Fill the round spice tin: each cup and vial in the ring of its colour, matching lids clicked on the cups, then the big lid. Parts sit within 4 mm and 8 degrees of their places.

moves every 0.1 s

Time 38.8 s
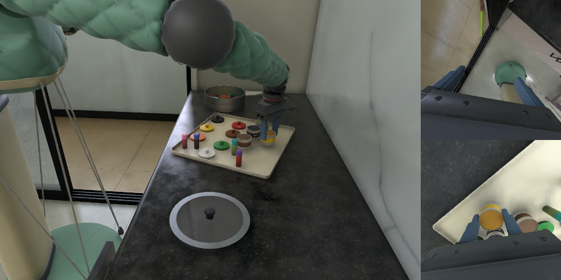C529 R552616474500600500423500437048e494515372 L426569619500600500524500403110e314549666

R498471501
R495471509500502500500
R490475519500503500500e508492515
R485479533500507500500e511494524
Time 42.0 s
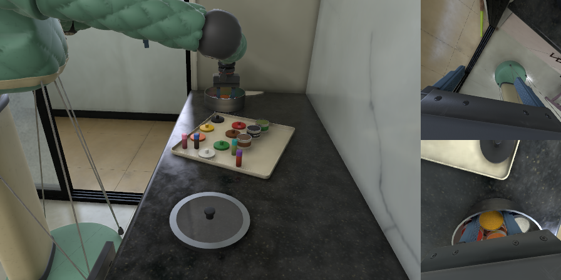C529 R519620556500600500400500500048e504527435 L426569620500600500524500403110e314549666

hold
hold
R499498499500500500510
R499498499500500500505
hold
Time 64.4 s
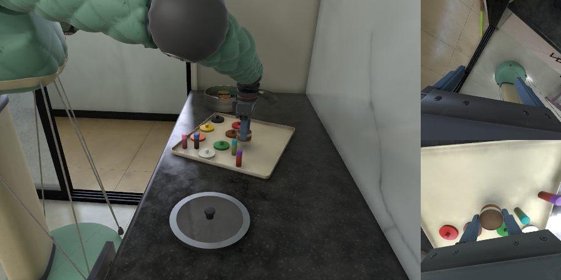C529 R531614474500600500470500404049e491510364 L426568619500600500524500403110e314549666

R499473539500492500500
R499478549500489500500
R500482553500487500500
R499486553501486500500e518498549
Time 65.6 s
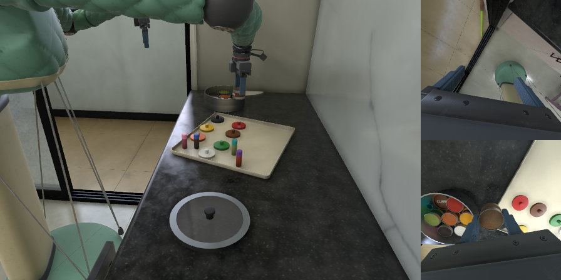C529 R532599540500600500524500403049e507507421 L426569620500600500524500403110e314549666

R499496555501486499500e498508559
R498498555500486499500e495510561
R498499556500486500500e492511563
R499502552501489500500e490511559
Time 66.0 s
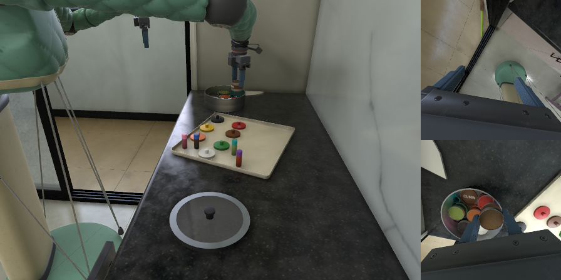C529 R532599563499600500543500410049e506509444 L426569620500600500524500403110e314549666

R500503545501492499500
R500504534501495499500
R499505520
R499504508
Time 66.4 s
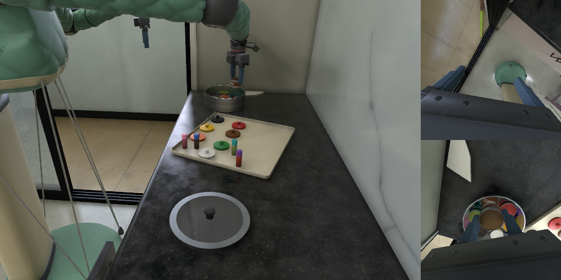C529 R533601579500600500550500414049e503511459 L426569620500600500524500403110e314549666

hold
hold
hold
hold
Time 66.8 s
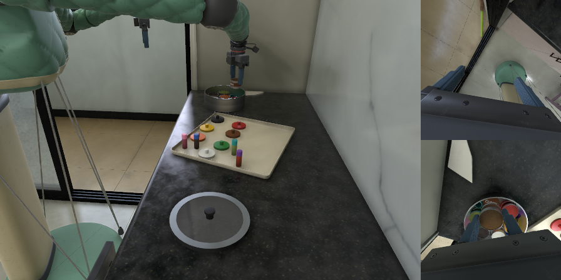C529 R533602579500600501550501414049e503512460 L426568619500600500524500403110e314549666

R499504499
R499510499
R499521499
R500528499
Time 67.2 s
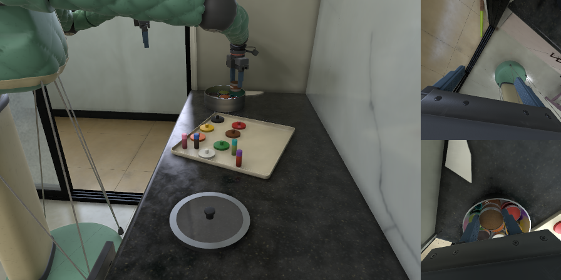C529 R533607580500600500550500413049e502515461 L426569620500600500524500403110e314549666

R499529498
R499525498
R500517498
R499512499
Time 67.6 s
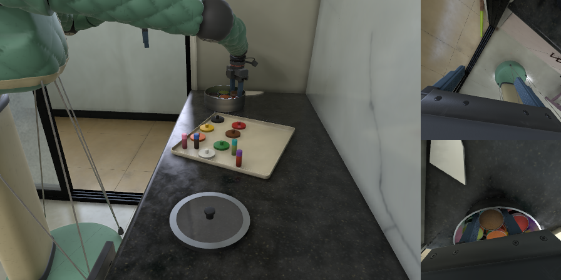C529 R533618580500600500550501413049e500521463 L426569620500600500524500403110e314549666

hold
R499500499
R499499499500500500500
hold
R499499499500500500510
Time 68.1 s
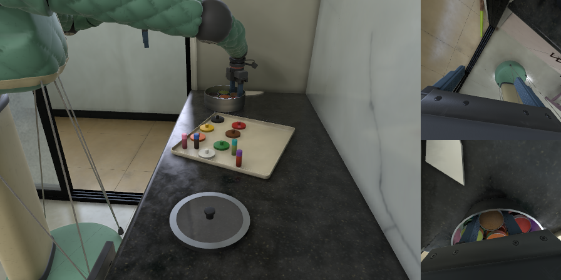C529 R533620580500600500550500413049e500522464 L426569620500600500524500403110e314549666

R499499499500500500506
hold
hold
hold
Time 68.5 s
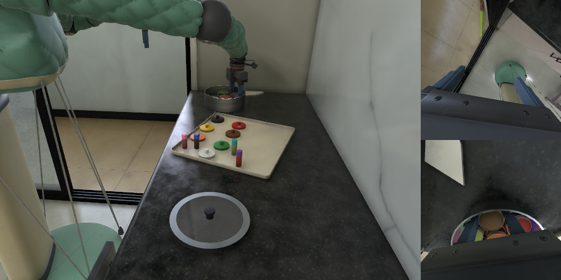C529 R533620580500600500550500413055e500522464 L426569620500600500524500403110e314549666

hold
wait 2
R500496499
R499492499
R499485498
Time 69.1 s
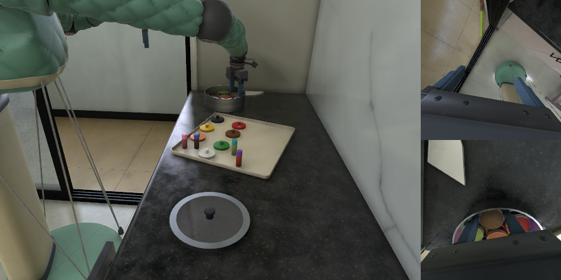C529 R533619580500600500550500413055e500522463 L426569620500600500524500403110e314549666

R499477498
R499471497
R496473491
R493478482500502500479
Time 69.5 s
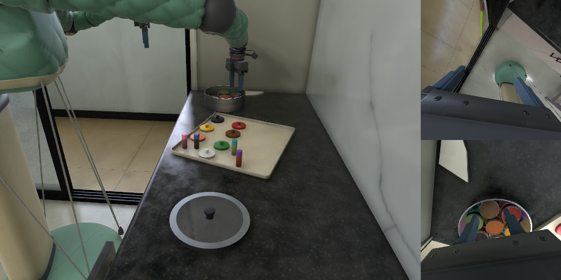C529 R532608577500600500550500413055e502516460 L426569620500600500523500403110e314549666

R486485469500506500500
R481487457500511500500
R477490449500515500500
R475492447500518501500
